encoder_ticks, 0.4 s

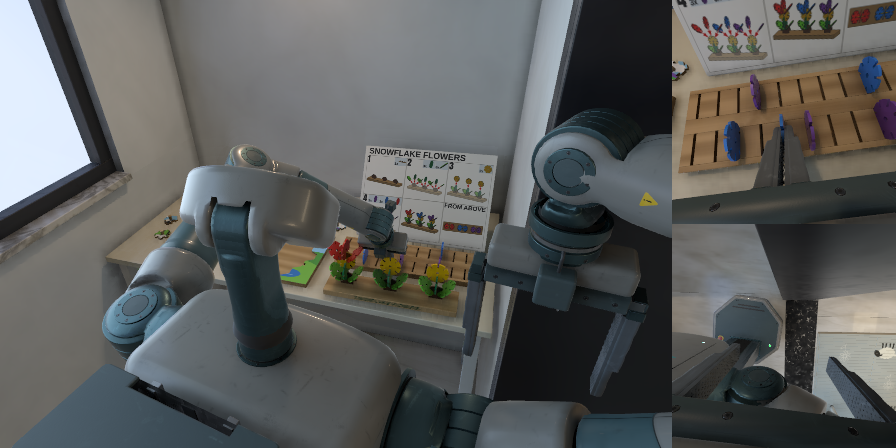R joints 6 122 58 140 -21 95 -109, 185 -278 421, 0 0 -100, 0 -100 0, 128. L joints 100 19 -124 91 -120 57 97, 777 117 43, 56 8 -82, 15 -99 0, 3. Torso joints 612. Base. Camera -216 -247 845, 74 40 -54, 44 -89 -5
2117,3440,2712,3641,1812,3129,804,128,3189,2261,636,3082,679,2694,3154,3,612,0,0,2048

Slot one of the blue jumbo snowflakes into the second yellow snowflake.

2117,3440,2712,3641,1813,3129,804,128,3207,2267,642,3092,694,2703,3145,0,612,0,0,2048
